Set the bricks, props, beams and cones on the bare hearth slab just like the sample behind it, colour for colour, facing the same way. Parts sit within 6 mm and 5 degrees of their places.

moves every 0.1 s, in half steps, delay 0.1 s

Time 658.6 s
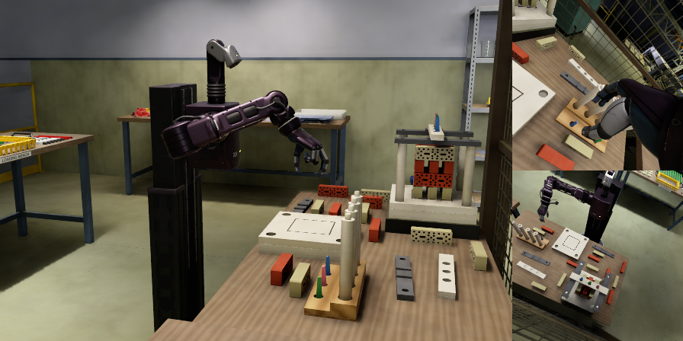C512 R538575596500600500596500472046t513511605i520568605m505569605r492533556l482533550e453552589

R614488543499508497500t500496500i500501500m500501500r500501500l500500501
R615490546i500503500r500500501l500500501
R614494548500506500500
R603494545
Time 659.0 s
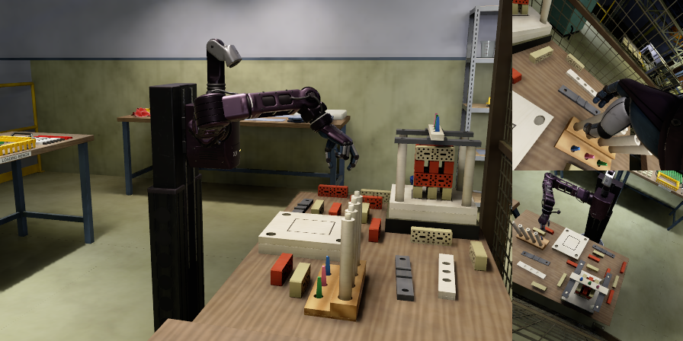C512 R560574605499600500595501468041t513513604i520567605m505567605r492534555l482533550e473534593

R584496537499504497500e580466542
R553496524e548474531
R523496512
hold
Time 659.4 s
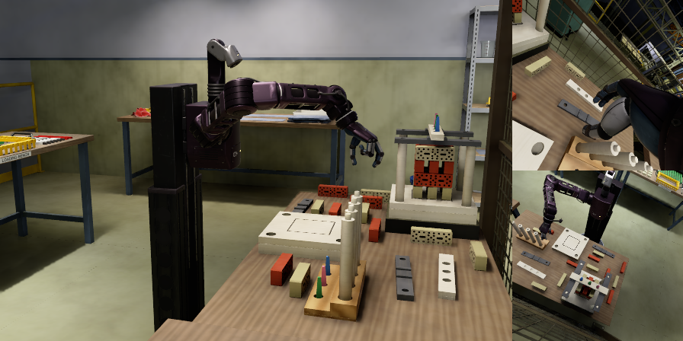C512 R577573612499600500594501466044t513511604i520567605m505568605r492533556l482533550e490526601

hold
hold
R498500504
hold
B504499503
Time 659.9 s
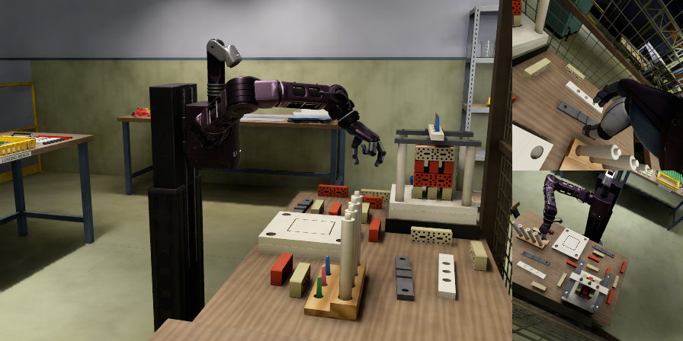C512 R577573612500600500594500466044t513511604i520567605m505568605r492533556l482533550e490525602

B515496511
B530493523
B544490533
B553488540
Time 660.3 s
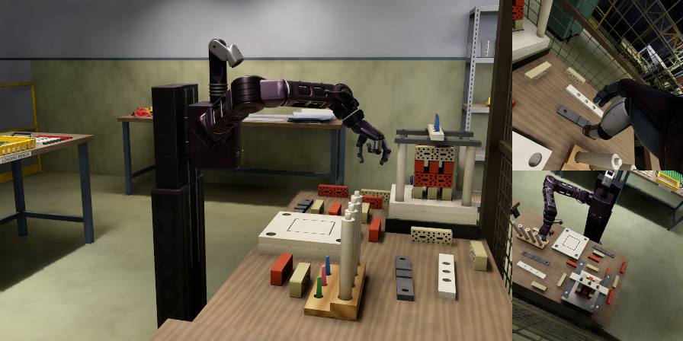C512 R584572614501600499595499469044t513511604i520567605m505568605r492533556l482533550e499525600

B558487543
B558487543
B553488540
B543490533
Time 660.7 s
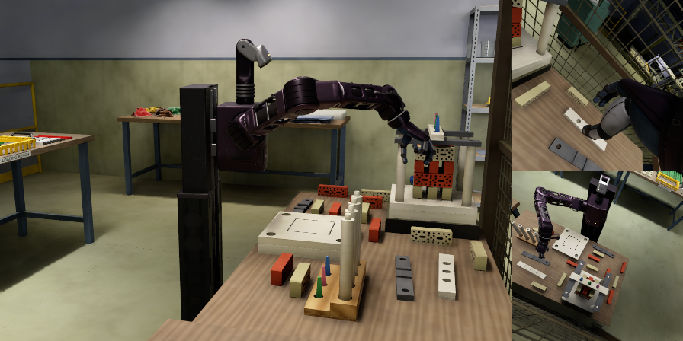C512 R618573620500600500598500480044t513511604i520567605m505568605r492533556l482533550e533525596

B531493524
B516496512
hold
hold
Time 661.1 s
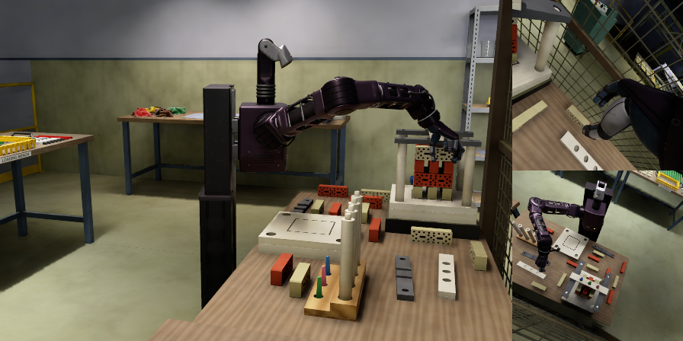C512 R637573626500600500599500487044t513511604i520567605m505568605r492533556l482533550e554525596

hold
hold
hold
hold
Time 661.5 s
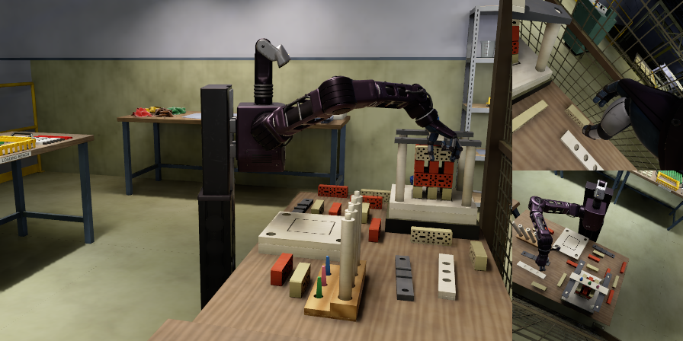C512 R636573626500600500599500487044t513511604i520567605m505568605r492533556l482533550e554525596

hold
hold
R498498499
R497494486498504499500
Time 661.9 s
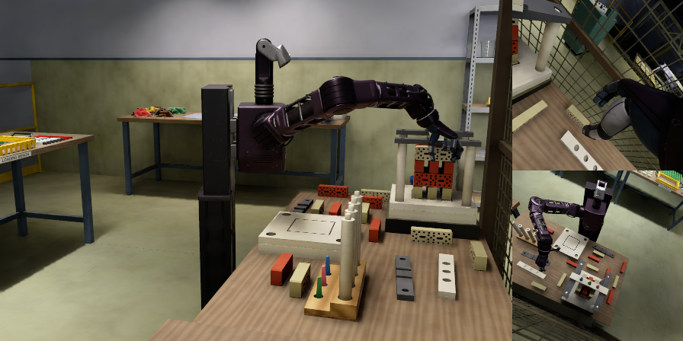C512 R636573626500600500599500487044t513511604i520567605m505568605r492533556l482533550e554525596

R493488465499510497500
R486480440497514497500e468490482
R477472415498520495500e455484479
R468468394496526494500e444484474
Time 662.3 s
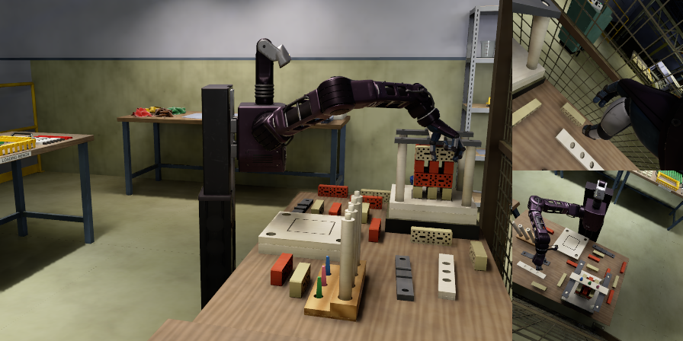C512 R636571619501600499598499482044t513511604i520567605m505568605r492533556l482533550e551525594

R458470378499530493500e433494468
R448474366501534492500e426498465
R437484361505536493500e420508462
R426496361509538495500e418518462
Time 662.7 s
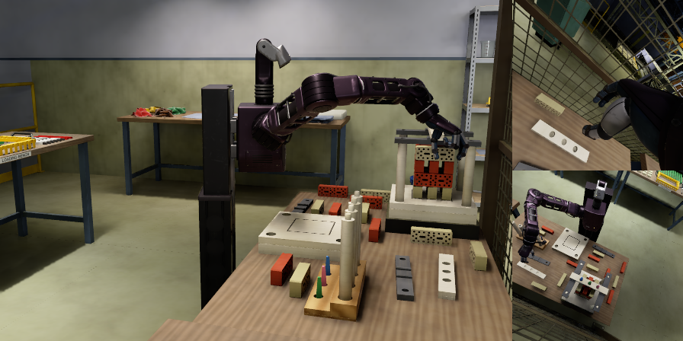C512 R629566596506600498593494464044t513511604i520567605m505568605r492533556l482533550e538523588

R418514368513538495500e418530464
R418532384517536496500e423542466
R422550400520532498500e431554469
R435564423522526498500e444562472
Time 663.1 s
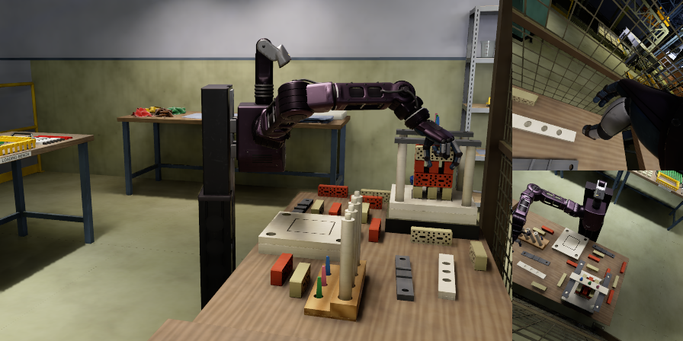C512 R614568571510599505581495442044t513511604i520567605m505568605r492533556l482533550e522528581

R446578447524520499500e455568477
R462584471526516500500e471570481
R477584493525510502500e486570486
R492580508523506501500e500566489
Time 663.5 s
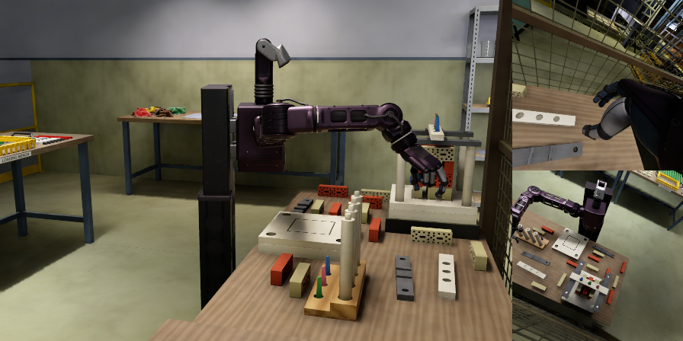C512 R603582559513597520572505431044t513511604i520567605m505568605r492533556l482533550e513541576

R504572521521502502500e505560493
R512562529519500501500e515552495
R517550533514496502500e518546499
R517538533511496500500e517536501
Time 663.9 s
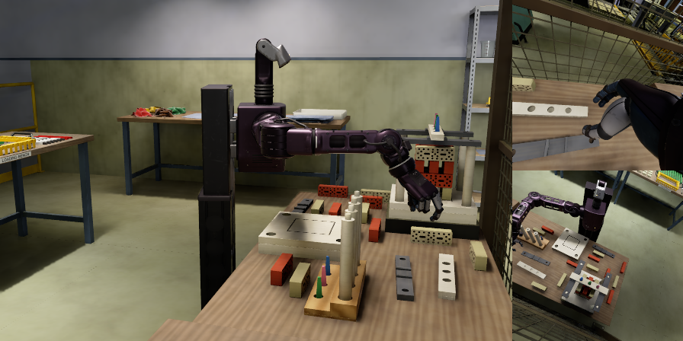C512 R603596562513593534570516430044t513511604i520567605m505568605r492533556l482533550e514553575

R514526528508496501500e513528501
R511516520e509518499
R506508511502498501500
hold
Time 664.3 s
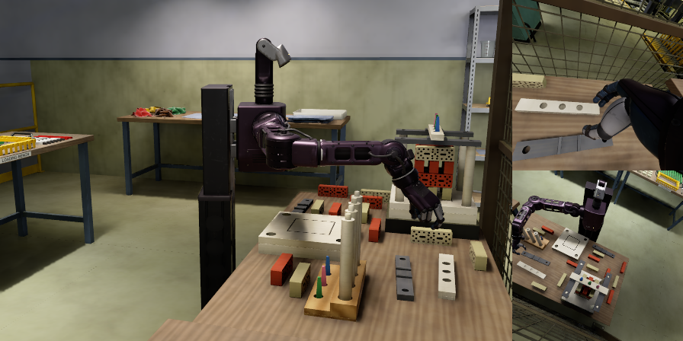C512 R606602567511591540572521433044t513511604i520567605m505568605r492533556l482533550e517558575

hold
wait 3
R500498504
hold
hold
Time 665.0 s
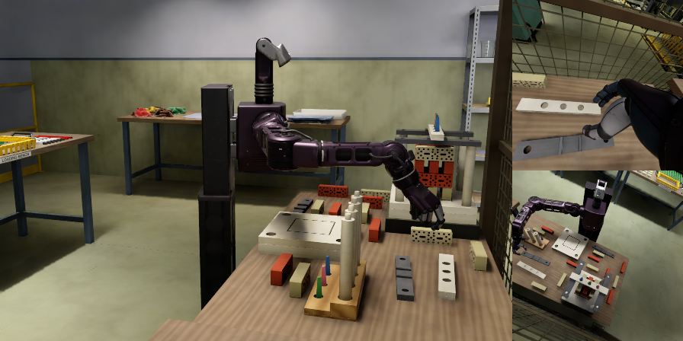C512 R606602568511591540572521434044t513511604i520567605m505568605r492533556l482533550e517559575

R498498504
hold
hold
R501500503
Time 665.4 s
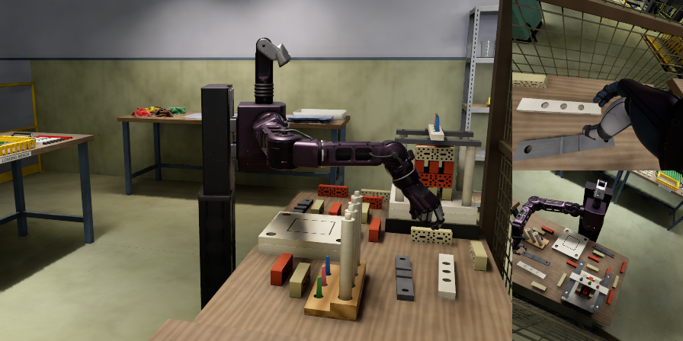C512 R606602568511591540572521434044t513511604i520567605m505568605r492533556l482533550e517558575

R503504508503500499500
R509514519504498500500
R518524534508494501500e516524502
R530530552510490502500e530532506
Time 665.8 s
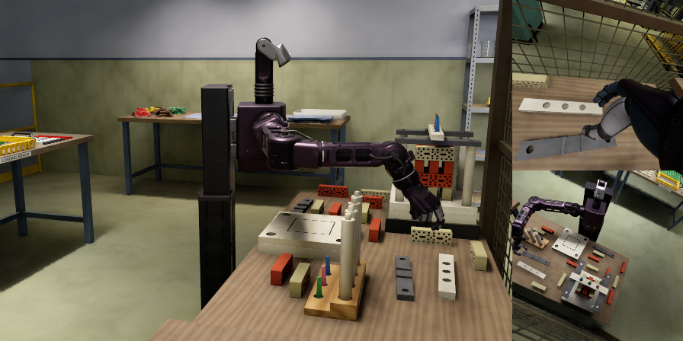C512 R607603569511590542572521434044t513511604i520567605m505568605r492533556l482533550e517560575

R541530567511488500500e540530508
R549528579508484501500e549530512
R554520588506482500500e557526515
R556510590504480500500e560514516
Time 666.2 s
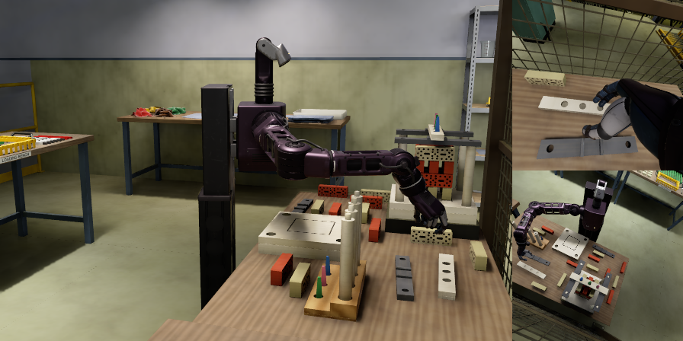C512 R614609581507587548577526442044t513511604i520567605m505568605r492533556l482533550e525565576

R552500584500480500500e558506518
R542492570498482499500e554496516
R530490552496486498500e540494512
R517492531498492499500e523492507
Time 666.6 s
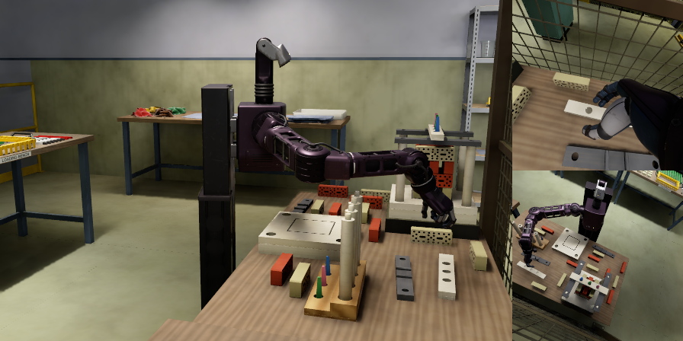C512 R624610597500587549584527453044t513511604i520567605m505568605r492533556l482533550e536567580

R506496516
hold
hold
hold
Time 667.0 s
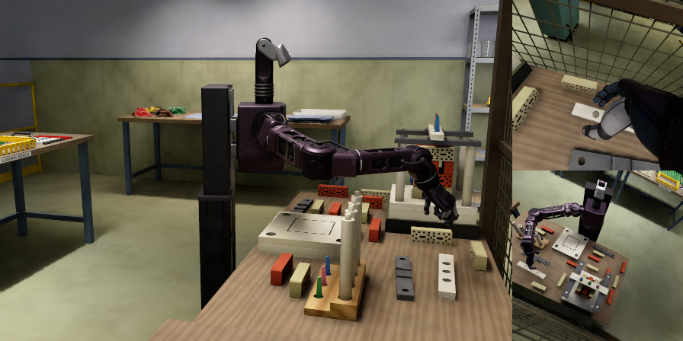C512 R626609601498587549585527455044t513511604i520567605m505568605r492533556l482533550e539566581

hold
R501496507498498499500
R508494516498496499500
R520488530496492500500e524492510
R530480543492488499500e541482515
R539468553486484496500e548472520
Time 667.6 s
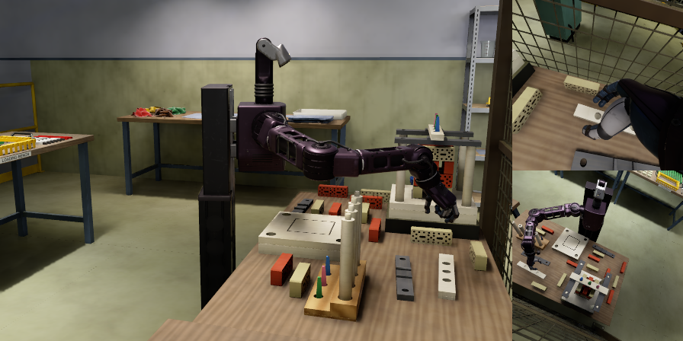C512 R628609604497588548587526457044t513511604i520567605m505568605r492533556l482533550e542566582

R544456560482480497500e554464527
R547444559476480496500e559448531
R546432556472480495500
R542422544466482492500e547424537
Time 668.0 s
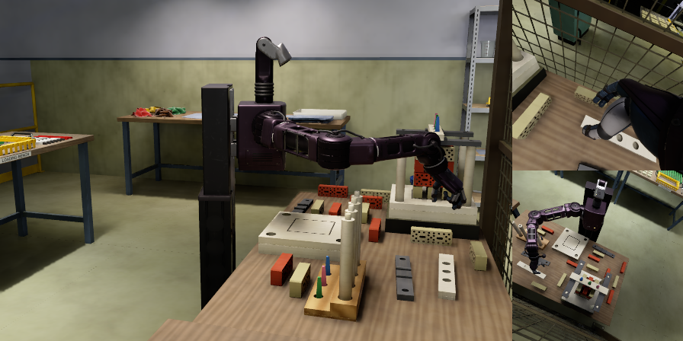C512 R636601614494593537592520466044t513511604i520567605m505568605r492533556l482533550e552559587

R536416532464486492500e538412538
R528414520465490490500e527408535
R521420511469494491500e517428531
R514432504473496493500e509440525
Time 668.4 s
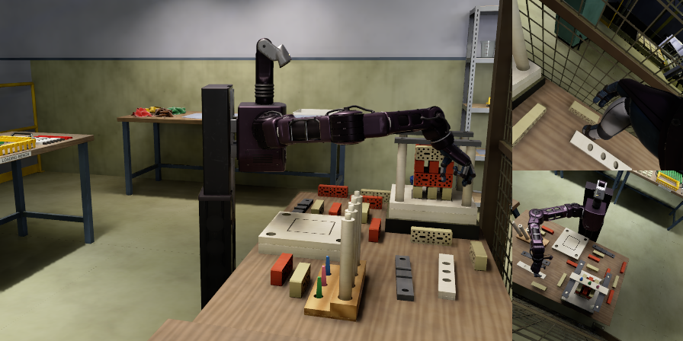C512 R644586619496599515596508472044t513511604i520567605m505568605r492533556l482533550e560544594

R509450499481498494500e506460518
R504472502489500495500e501478509
R499488502
R499496502498500499500
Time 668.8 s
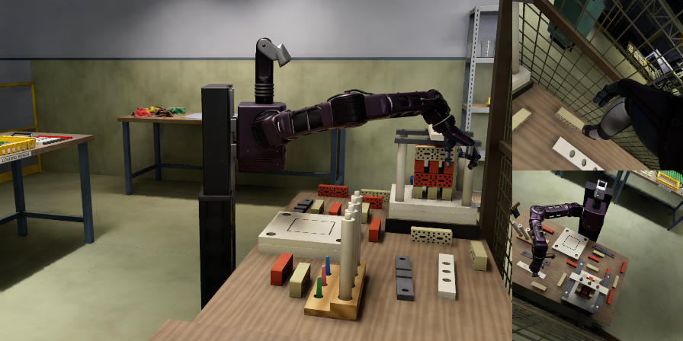C512 R646576619500600501596500473044t513511604i520567605m505568605r492533556l482533550e561535598

hold
hold
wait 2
R497498503
R495500502
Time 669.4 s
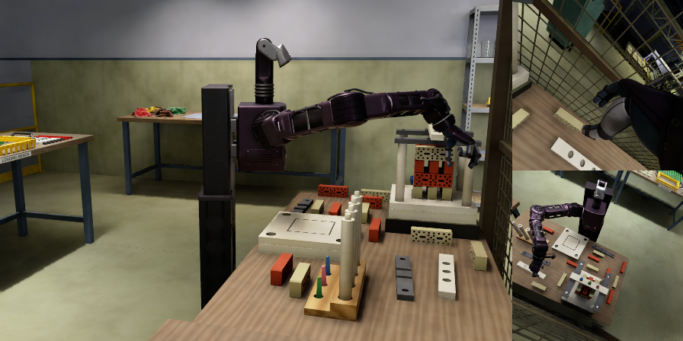C512 R647576619500600500596500473044t513511604i520567605m505568605r492533556l482533550e561535598

hold
R497498503
hold
hold
R505520498
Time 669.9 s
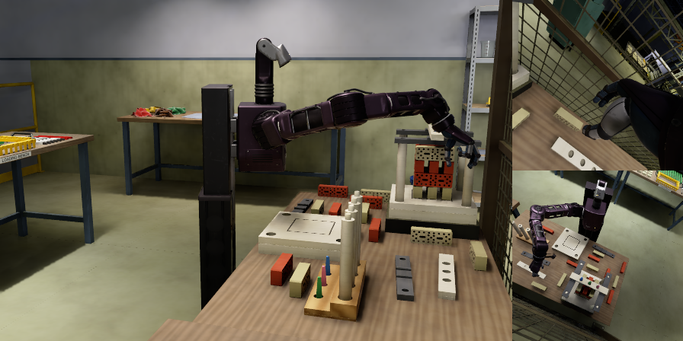C512 R646576619500600500596500473044t513511604i520567605m505568605r492533556l482533550e561535598

R511544494
R519574486
R525590482
R527604481
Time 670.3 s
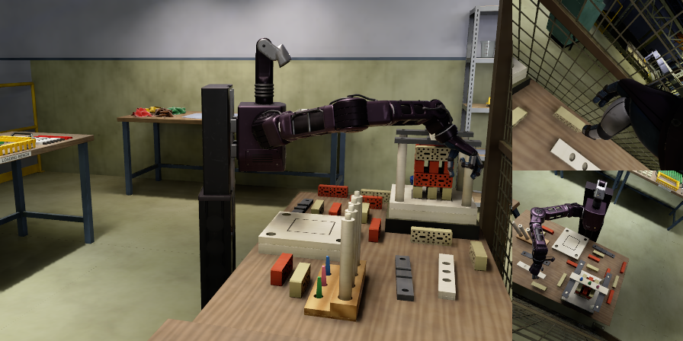C512 R649586617500600500596500473044t513511604i520567605m505568605r492533556l482533550e563538598

R530604480e524544514
R530606480
R527604481
R526604480
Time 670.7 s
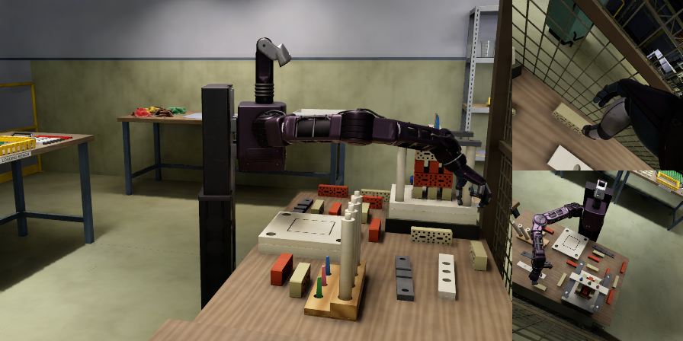C512 R655606613500600500596500473044t513511604i520567605m505568605r492533556l482533550e568547601

R525594482
R521574487
R515552491
R507528494
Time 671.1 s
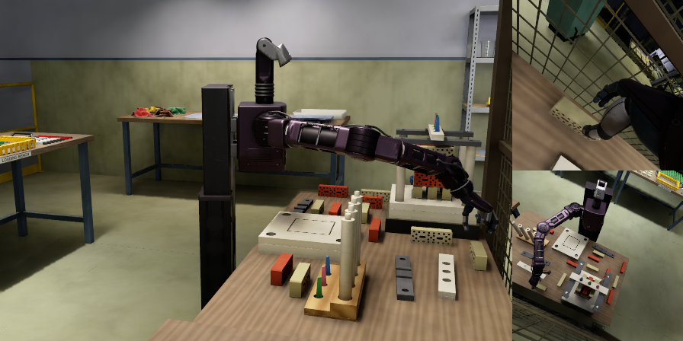C512 R660623610500600500596500473044t513511604i520567605m505568605r492533556l482533550e573559606

hold
R499498502
hold
hold
hold
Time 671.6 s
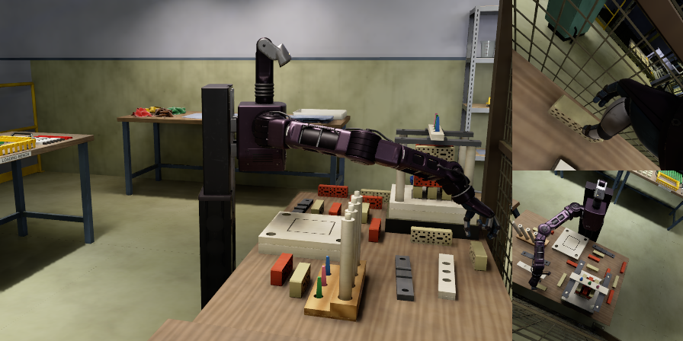C512 R660626609500600500596500473044t513511604i520567605m505568605r492533556l482533550e574562608

R499514502
R500530500
R500542500
R502544501
R499538502
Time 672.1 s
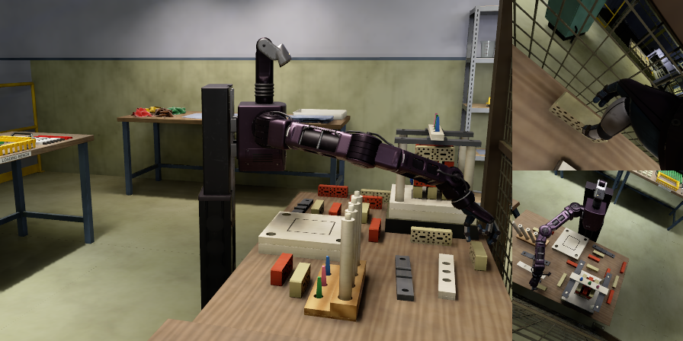C512 R661631609500600500596500473044t513511604i520567605m505568605r492533556l482533550e574565609

R497528501
R499514502
hold
hold
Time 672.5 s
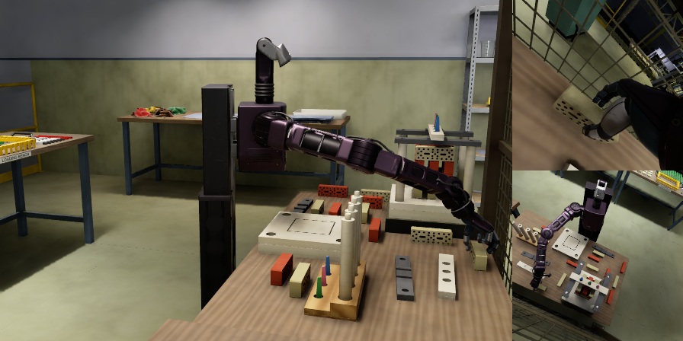C512 R661637609500600500596500473044t513511604i520567605m505568605r492533556l482533550e575569612

hold
hold
hold
R497496501
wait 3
Rt500513500i500488500m500488500
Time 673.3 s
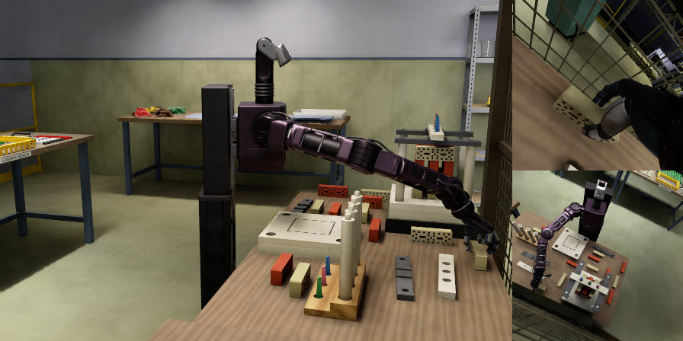C512 R661637609500600500596500473044t513511604i520567605m505568605r492533556l482533550e575569612

hold
Rt500512500i500488500m500488500
Rt500502499i500500499m500501499
Rt501512496i499496498m500498497r500501498l500500498
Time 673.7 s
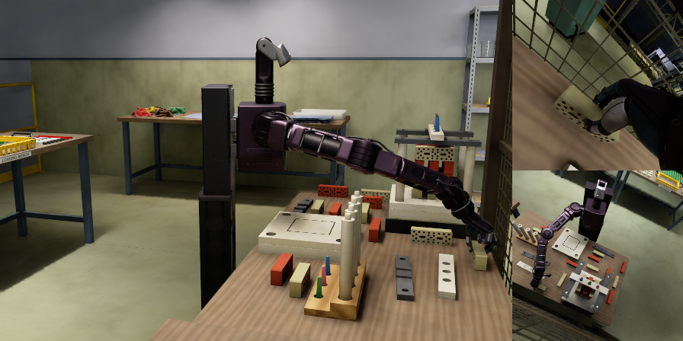C512 R661637609500600500596500473027t513519605i520558606m505558606r492533556l482533550e575569612

Rt502522492i498491497m500493496r500500497
Rt502525491i498488496m500490496l501500498
Rt502524492i499486496m499488496r500500498l501501498
R499484502r500500498
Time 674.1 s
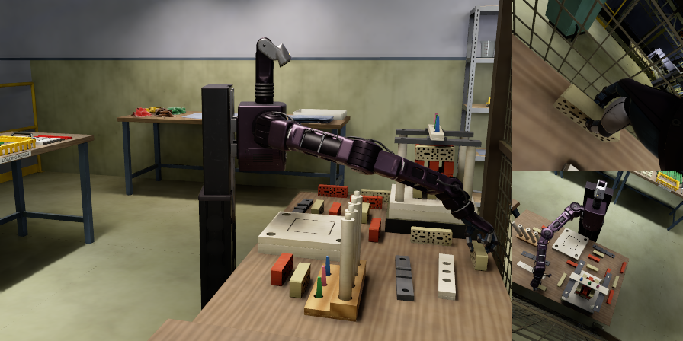C512 R661637609500600500596500473025t513522604i519559605m506559604r492533553l482533548e575569612

R499462502r500500498l500500498e498470490
R484442508500496500500r500500498l500500498
R455434520500488500500
R424440531500480500500r500500498l500500498
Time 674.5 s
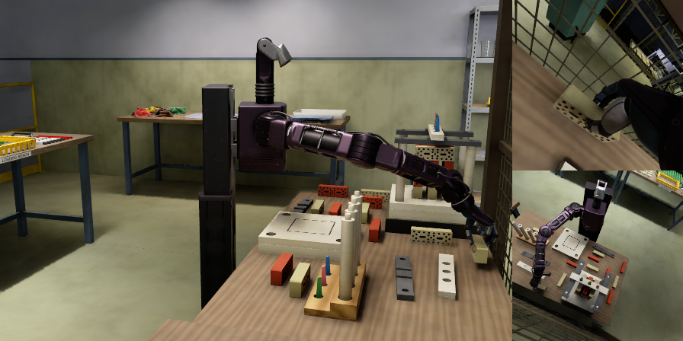C512 R660630609500600500597500475025t513521604i520558605m505558604r492534551l482534546e574564609

R402452542500472500500
R391464548500470500500
R386470550501468503500t503525491r500501499l500501499
R385470552501468503500e427480446
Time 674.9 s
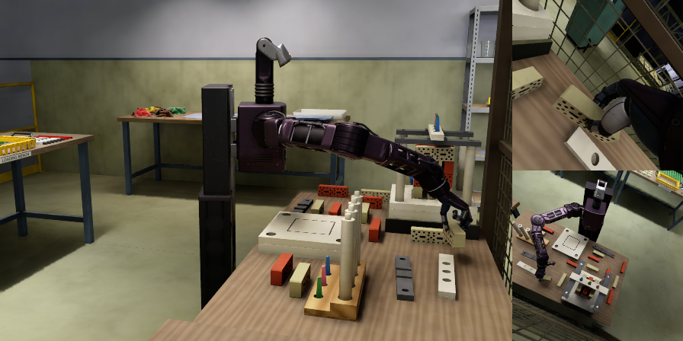C512 R642622617501600499600499492025t513521604i520558605m505558604r492534549l482534544e562555594

R388468551501468503500e429484453
R389470549499468502500e427492457
R391470548500468500500r500501499l500501499e432494465
R404476542502472501500
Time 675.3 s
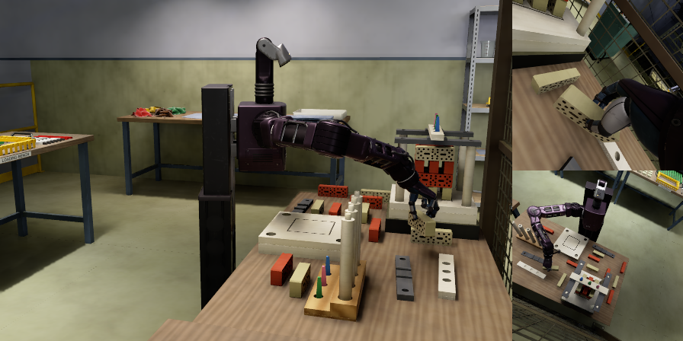C512 R620616626500600499599500513025t513521604i520558605m505558604r492534548l482535543e548553584

R427480535501478503500
R454486522501486503500
R478492512
hold
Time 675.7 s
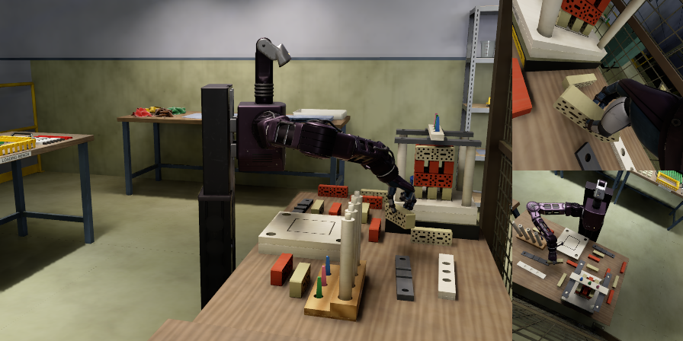C512 R608613631500600500597500525025t513521604i520558605m505558604r492535547l481536543e538552580

hold
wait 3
R501498503
hold
hold
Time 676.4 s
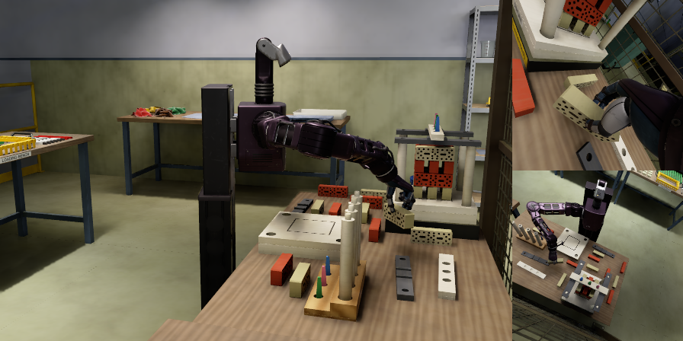C512 R607613631500600500597500525025t513521604i520558605m505558604r492535547l481536543e538552580

hold
hold
B496505495
B490513485
B483523473
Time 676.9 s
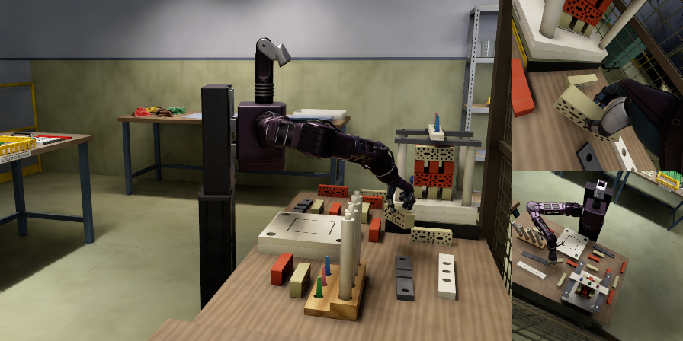C512 R607614631500600500597500525025t513521604i520558605m505558604r492535547l481536543e537552580

B477532463
R495496507498500499500 B472541454
R496498505 B468547446
B464552440
